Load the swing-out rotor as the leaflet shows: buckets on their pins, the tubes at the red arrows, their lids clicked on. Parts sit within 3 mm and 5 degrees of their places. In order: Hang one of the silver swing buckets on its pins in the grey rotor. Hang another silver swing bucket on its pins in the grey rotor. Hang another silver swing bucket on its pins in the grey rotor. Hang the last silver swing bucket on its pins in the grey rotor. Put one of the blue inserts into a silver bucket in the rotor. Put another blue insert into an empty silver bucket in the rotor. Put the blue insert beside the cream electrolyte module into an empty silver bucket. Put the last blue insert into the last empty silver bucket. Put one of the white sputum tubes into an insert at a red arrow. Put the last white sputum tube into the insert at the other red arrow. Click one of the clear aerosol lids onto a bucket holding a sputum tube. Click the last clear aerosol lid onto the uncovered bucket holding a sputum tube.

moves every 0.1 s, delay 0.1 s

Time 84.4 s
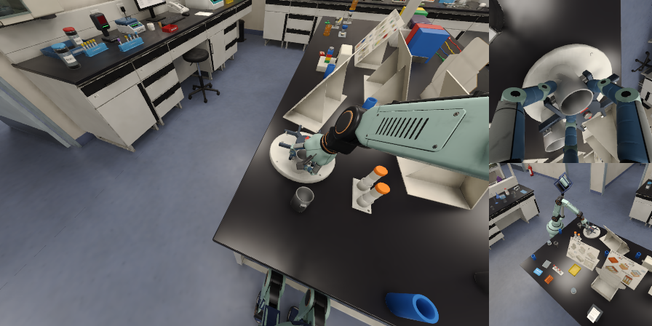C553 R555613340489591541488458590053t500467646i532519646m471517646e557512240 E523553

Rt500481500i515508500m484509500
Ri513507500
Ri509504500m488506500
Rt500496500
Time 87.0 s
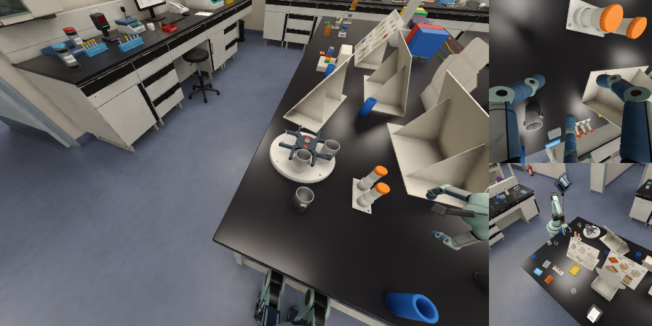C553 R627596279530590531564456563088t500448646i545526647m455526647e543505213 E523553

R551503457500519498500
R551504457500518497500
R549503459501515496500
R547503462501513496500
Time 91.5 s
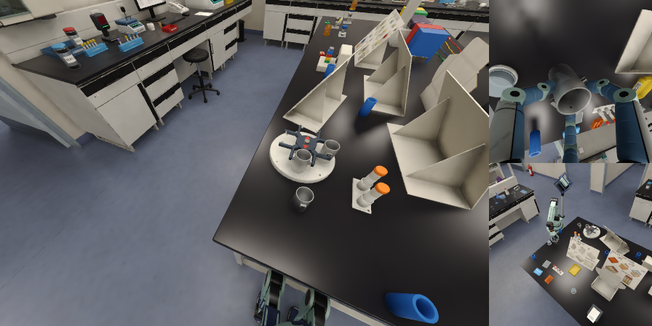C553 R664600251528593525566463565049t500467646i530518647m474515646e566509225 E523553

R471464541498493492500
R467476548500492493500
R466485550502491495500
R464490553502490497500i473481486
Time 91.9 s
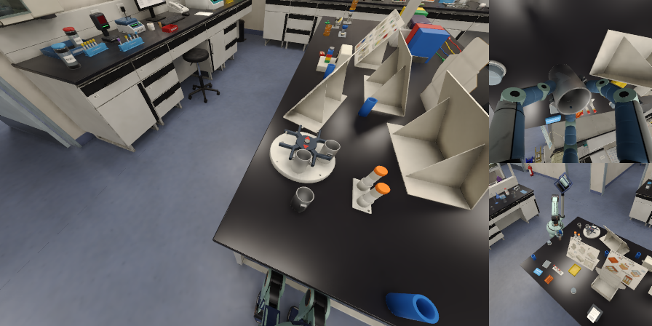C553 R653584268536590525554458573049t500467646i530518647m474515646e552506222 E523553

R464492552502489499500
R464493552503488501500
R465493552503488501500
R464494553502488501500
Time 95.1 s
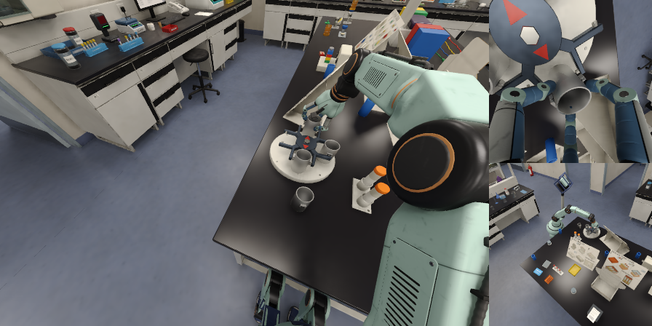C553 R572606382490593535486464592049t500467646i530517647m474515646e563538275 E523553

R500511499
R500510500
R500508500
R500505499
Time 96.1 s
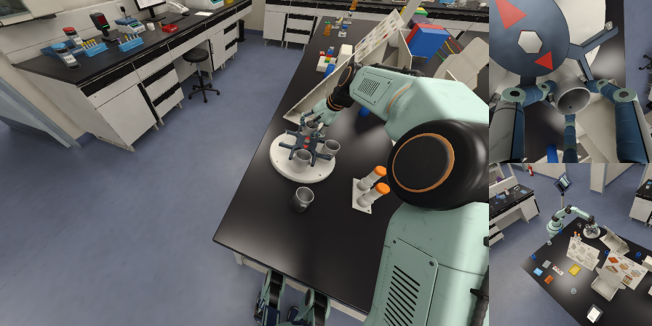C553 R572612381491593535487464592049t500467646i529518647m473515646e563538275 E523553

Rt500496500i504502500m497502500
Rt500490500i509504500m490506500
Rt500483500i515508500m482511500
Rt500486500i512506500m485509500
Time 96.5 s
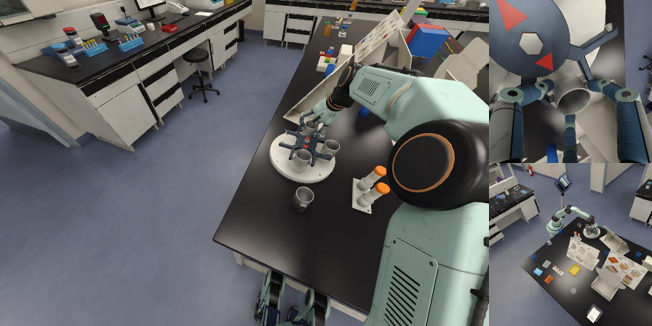C553 R572612381490593535486464592059t500462647i533520647m468518647e563538275 E523553

Rt500486500m492505500
Rt500486500
Rt500485500
Rt500483500
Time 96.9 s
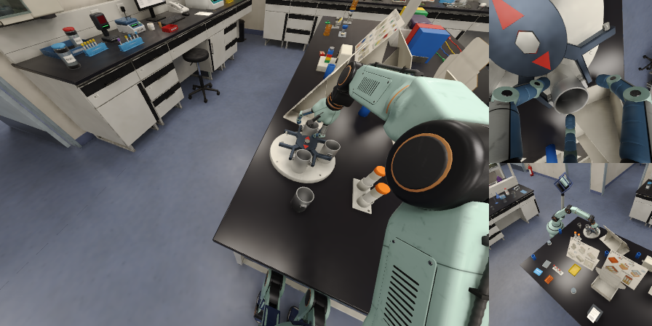C553 R572612382490593535486464592083t500455646i545526647m455526647e563538275 E523553

Rt500482499
Rt500481499
Rt500480499
Rt500479499
Rt500478499
Rt500477499
Rt500477498
R502503495t500476498
Rt500475498
hold
Rt500474497
R502496494t500474497
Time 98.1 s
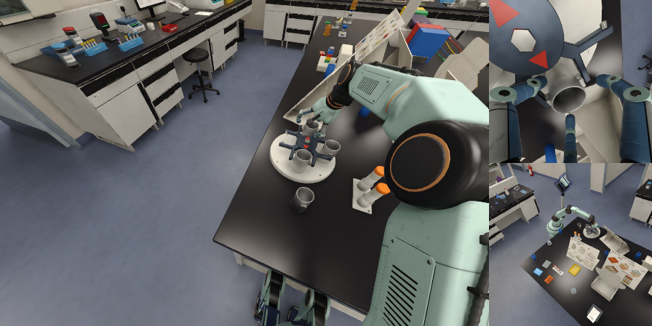C553 R572611382490593535486464592085t500452647i545526647m455526647e563538275 E523553

R502484494t500473497
R501472488500498498500t500475497
R497463478501493495500t500479497
R491467467504488490500t500503500
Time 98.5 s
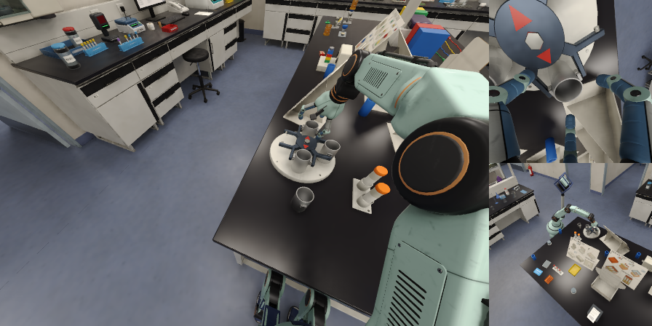C553 R571603379492593535483464592101t500428645i545526647m455526647e563536273 E523553

R486482457506484485500t500518503
R483493448507478482500t500520503
R482499442506474480500t500513501
R482502439503471479500
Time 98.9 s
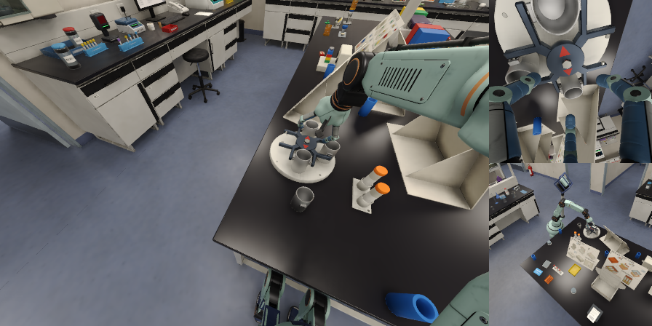C553 R566595359502590544450463578090t500444647i545526647m455526647e558518252 E523553

R481504438499468480500
R480505437494467479500t500501500
R480505436490468477500
R480504437489472476500
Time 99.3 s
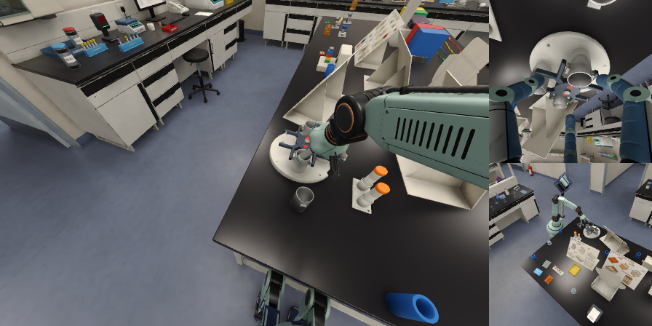C553 R557597332510589545411488543088t500448646i545526647m455526647e555507227 E523553

R481504440490477477500
R485503450493483482500
R490502464496490488500
R494502478497495494500
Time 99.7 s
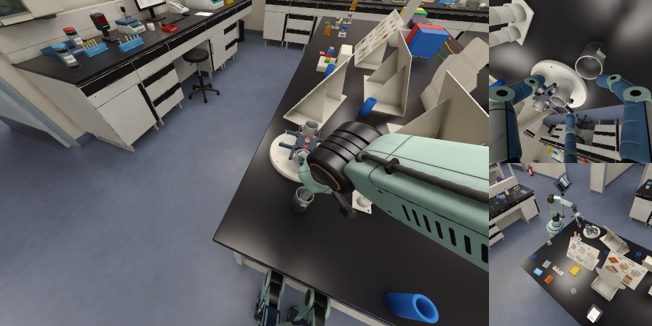C553 R550598308524588541403520513088t500448647i545526647m455526647e559505209 E523553

hold
R499501499
hold
R500500500
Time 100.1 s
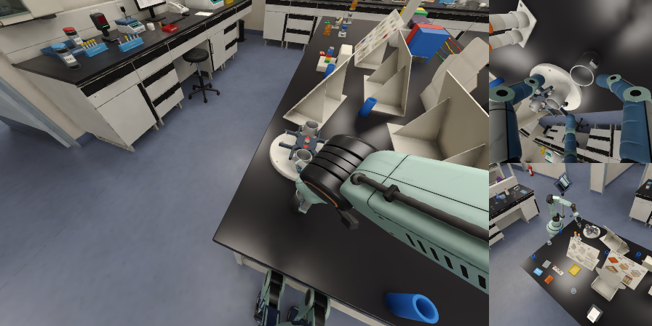C553 R549599304526588540403524510088t500448647i545526647m455526647e561506206 E523553

R499502501499505500500t500505500i496498500m504498500
R497506504499514500500
R496514506500520500500t500505500i496498500m504498500
R498522504500522499500t500505500i496497500m504498500
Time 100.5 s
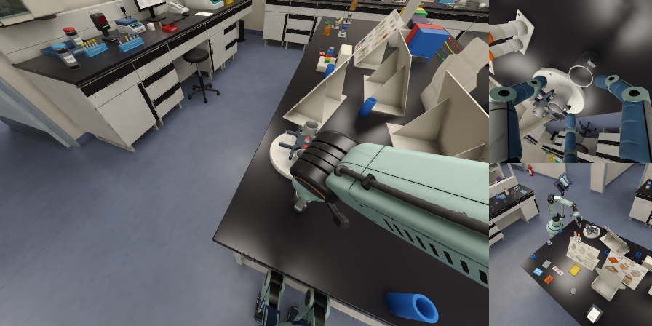C553 R548601305531588535406524523081t500452647i542524647m458524647e560506210 E523553

R499528501500517499500t500505500i496497500m504498500
R500533500t500503500
R500531500500502500500t500510498i487493497m513492497
R500523500t500504499i494497499m506497499
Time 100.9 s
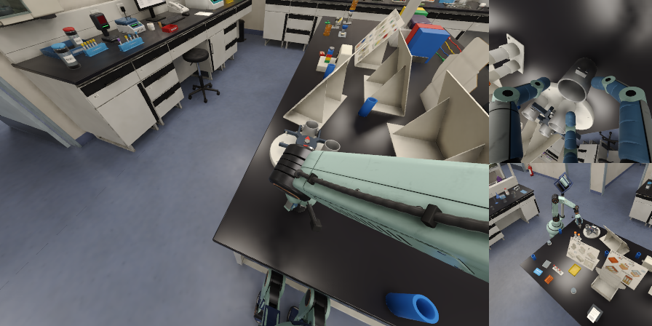C553 R548614306538588528412525541071t500457647i538522647m462522647e555507224 E523553

R500514500t500499500i501501500m499500500
Rt500495501
R500501499
hold
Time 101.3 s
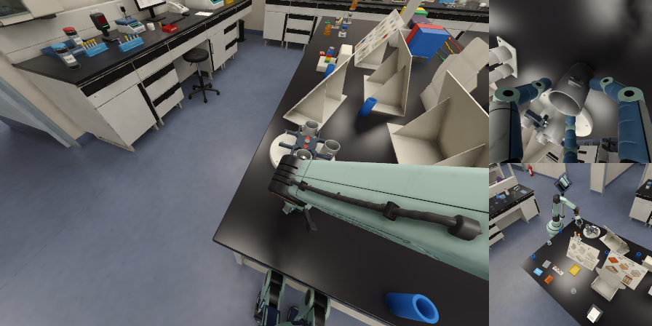C553 R548619306538588528412524541067t500458646i536521646m464521646e553508228 E523553

hold
Rt500505500i496498500m504498500
hold
Rt500505500i496498500m504498500
Rt500505500i496498500m504498500
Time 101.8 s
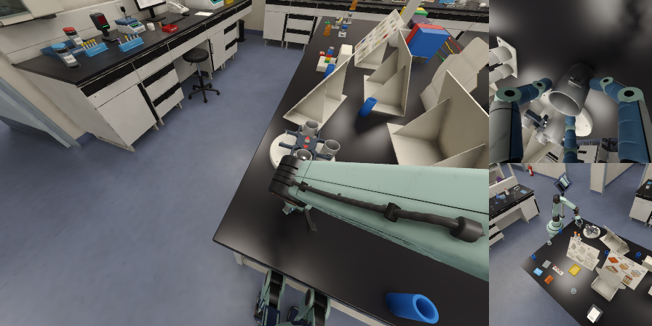C553 R548619306538588528412524541063t500461646i534520646m465520646e553508228 E523553

Rt500505500i496498500m504498500
Rt500505500i496497500m504498500
Rt500499500i496497500m500500501
Ri499499500
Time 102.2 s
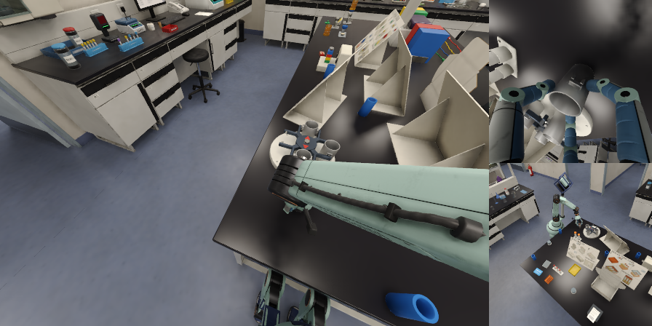C553 R548619306538588528412524541055t500465647i530517647m469518647e553508228 E523553

Rt500509498i491495497m511494497
Rt500519494i480489492m521488491
Rt500524491i473484487m529483486
hold
R500496501t500521492
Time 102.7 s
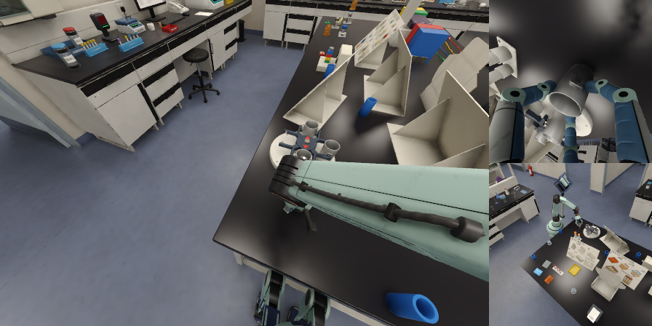C553 R548619306538588529412524541051t500467646i528517646m469518647e553508228 E523553

R500488501m530483485
R500483500i475485488
R500483499
R500487500
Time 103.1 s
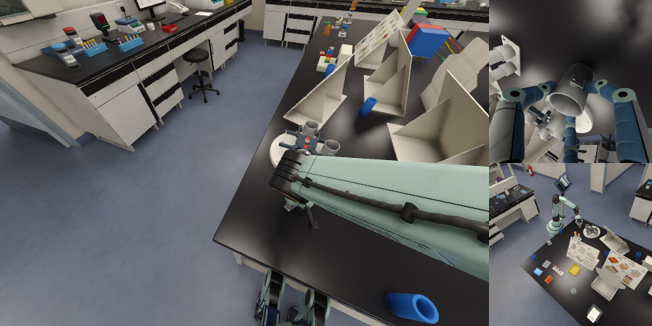C553 R548614306538588529412524541050t500468646i527517646m469518647e554507225 E523553

hold
hold
hold
R500487501501500501500
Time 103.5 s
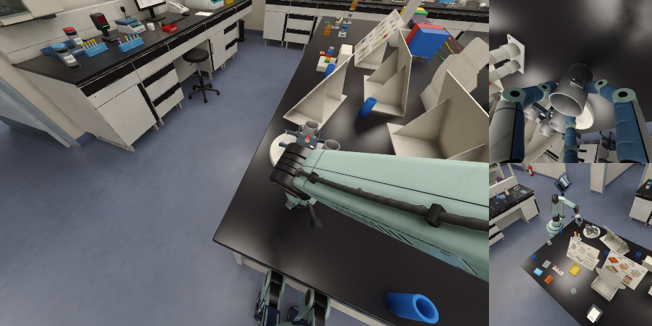C553 R548611306538588528412524541050t500468646i527517646m469518647e555507224 E523553

R500473503501500503500
R499460511502500507500
R498453522504500511500
R496457535507499515500
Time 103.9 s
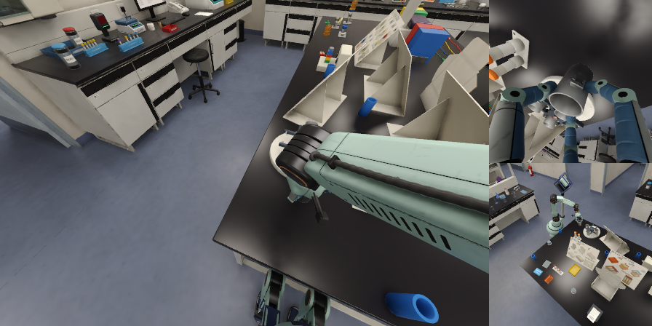C553 R547600308533590530411518542049t500468646i526516646m470518647e557506218 E523553

R495463547510499518500i476488489
R494474556510499515500
R493484560508501510500
R491491562502504500500
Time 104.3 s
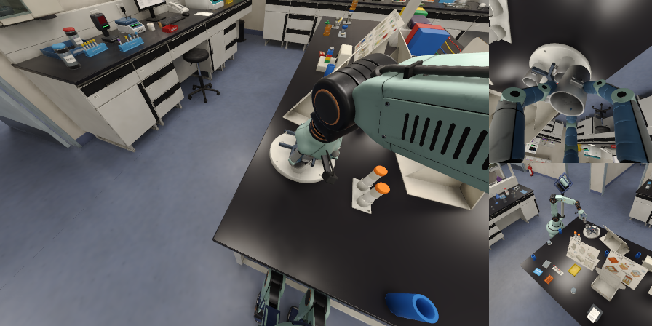C553 R545584328511590541409493541048t500468646i526515646m471519646e556506220 E523553

R490495561496505491500i476489489m526482487
R490500557493506488500
R491505552492506487500
R492514546493505488500
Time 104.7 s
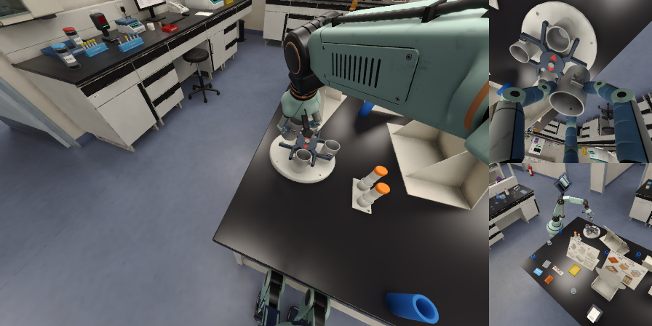C553 R541582354521591536412501548048t500468646i526516646m471519646e549515247 E523553

R493523540495504491500
R496526525497503494500
R499523511
R500513502
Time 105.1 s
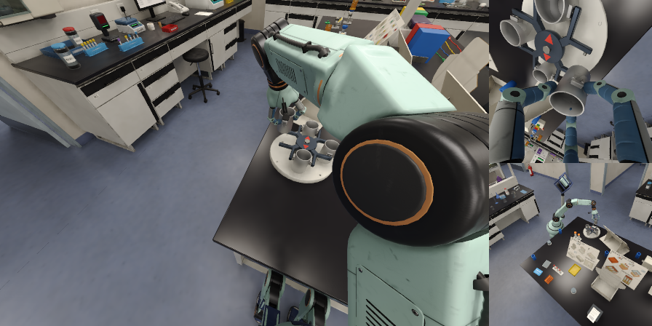C553 R539590370535590525417518552048t500468646i526516646m471518646e540531270 E523553

hold
hold
hold
R500508500496500503500
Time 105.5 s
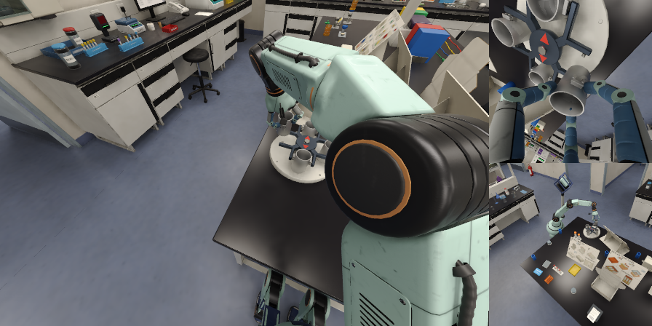C553 R539594371536590525417518553048t500468646i526516646m471518646e539532271 E523553

R501518500492499506500m525481487
R504523499494499505500
R506522498498500503500
R507521496499500501500
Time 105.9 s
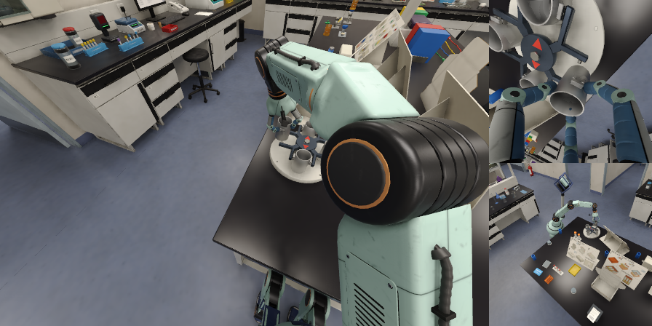C553 R539601370530594518415517550048t500468646i525516645m470518646e540535274 E523553

R506519497
R504516498
R501511499
R500508500
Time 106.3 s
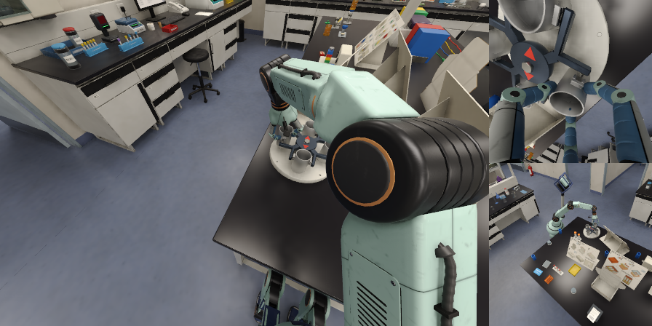C553 R542609369529594518415517550048t500468646i525516645m470518646e542535275 E523553

R500508500
R500505500
hold
hold
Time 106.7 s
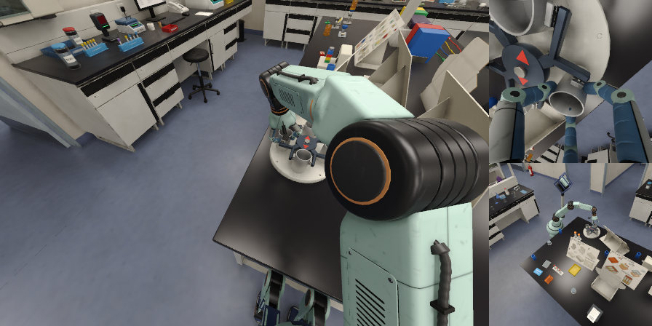C553 R542613369529594518415517550048t500468646i525516645m470518646e542536275 E523553

Rt500510497i488494496m514490495
Rt500499500i499500500m501500500
Rt500498500i502501500m498501500
Rt500496500i503502500m497502500
R500500500t500490500i511506500m492504500
Rt500485500i515508500m488507499
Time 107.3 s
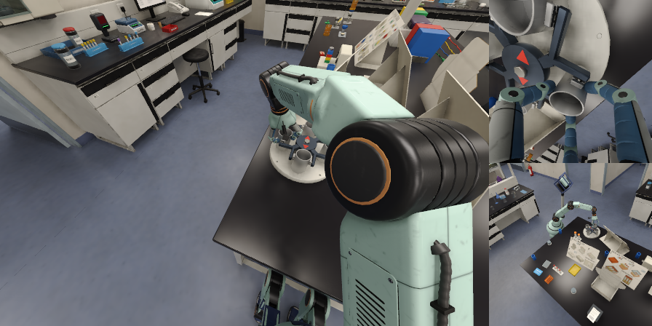C553 R542613369529594518415517550054t500465646i527517646m468519647e542536275 E523553

Rt500489501m492504500
Ri507503501
hold
Ri501500500
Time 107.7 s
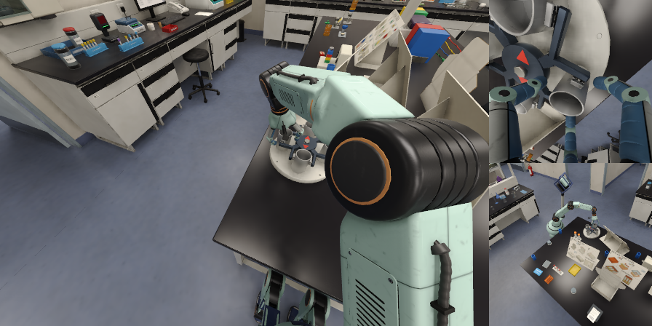C553 R542613369529594518415517550081t500451647i542524647m458524647e542536275 E523553

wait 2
R500493500
R500481500
R501474491500502501500
R502477474501504502500
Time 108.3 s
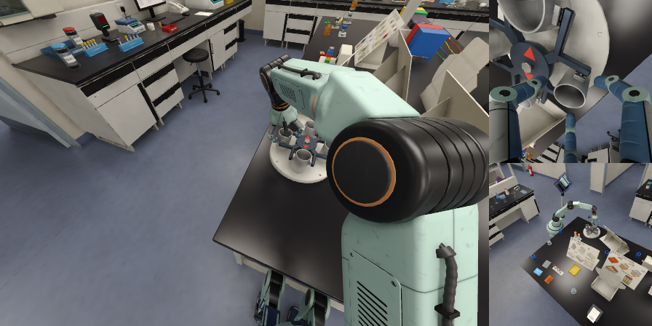C553 R542607369529594518415517551081t500451647i542524646m458524647e542535274 E523553

R507484457501508503500
R513491445502512505500
R518497439502516506500
R522498438502519506500
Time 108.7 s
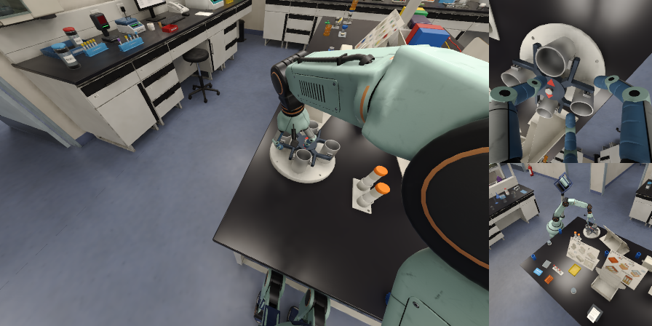C553 R546601349526595517423510563081t500451647i542524646m458524647e547521259 E523553

R525497440501520507500
R528497440501522508500
R530497440501523508500
R530497440500524507500
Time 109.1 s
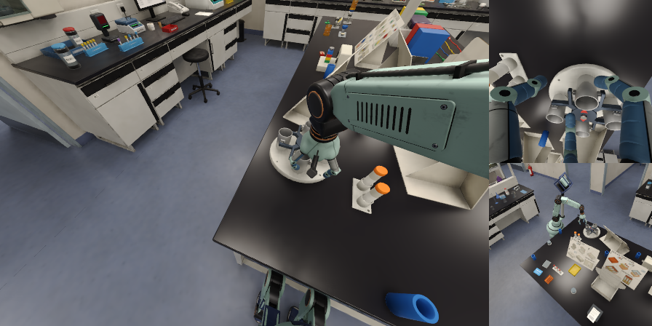C553 R557600322520597514446499584081t500451647i542524646m458524647e554510236 E523553

R529498441500525507500
R530498441500526507500
R531497441499525507500
R530497441499525507500
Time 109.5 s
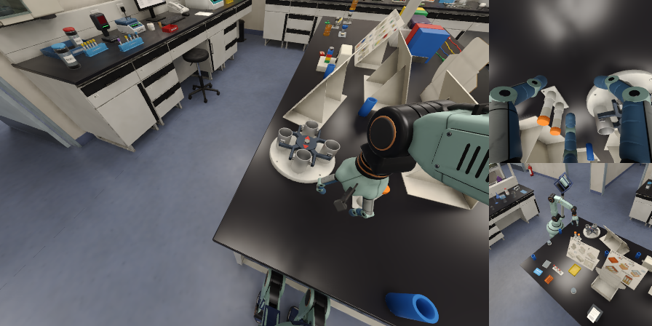C553 R570600296513599509480493598081t500451647i542524646m458524647e554505213 E523553

R530497441498525506500
R530497442498523505500
R530497442498522505500
R529498442497521504500
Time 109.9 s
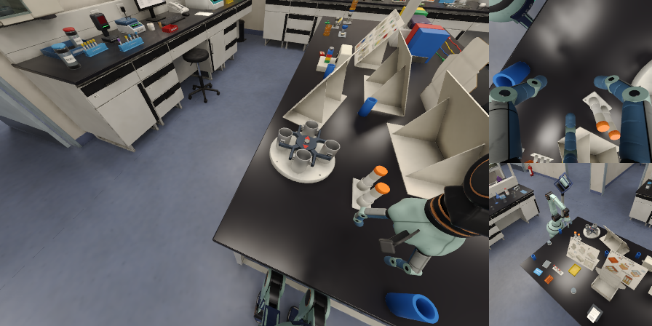C553 R583598269506600505516494598081t500451647i542524646m458524647e542505196 E523553

R530502442497519503500
R529506445497516503500
R523511455497512502500
R514516472497508501500
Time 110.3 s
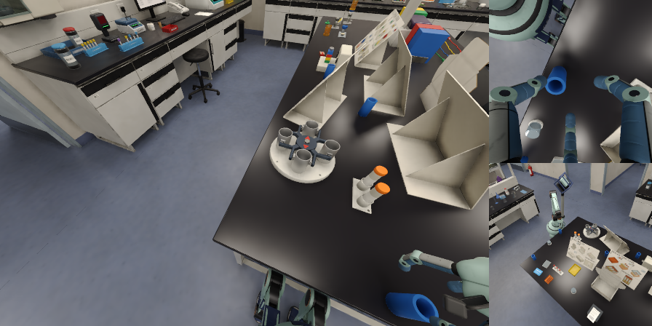C553 R595600245500600502542498591081t500451647i542524646m458524647e524508201 E523553

R508513486498504500500
R504506495
hold
R500500500
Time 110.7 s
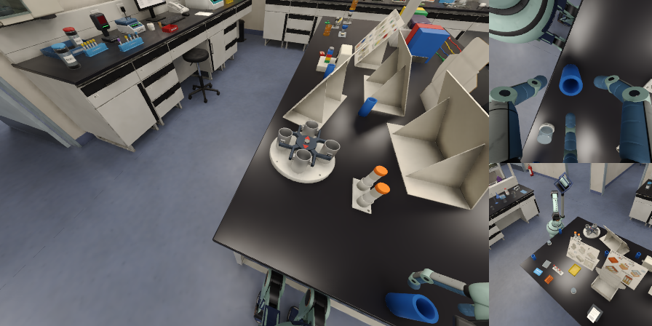C553 R597605239500600501546500589081t500451647i542524646m458524647e524508208 E523553

hold
R501506501t500505500i496497500m504498500
R502518501
R502524501t500505500i496497500m504497500
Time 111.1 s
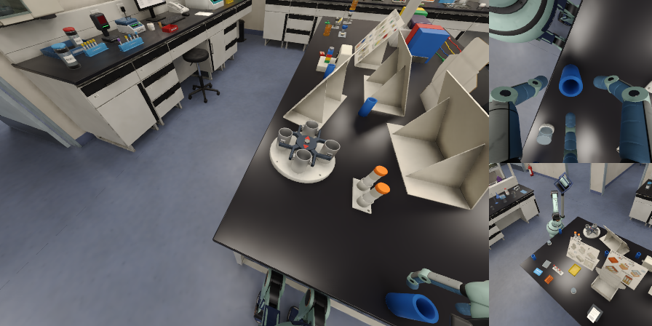C553 R598607240500600500546500589077t500454647i540523646m459523647e525507208 E523553

R501522501t500505500i496498500m504497500
R500514500i496498500m504497500
R500506499t500506499i493496499m507496499
Rt500502500i498499500m502499500
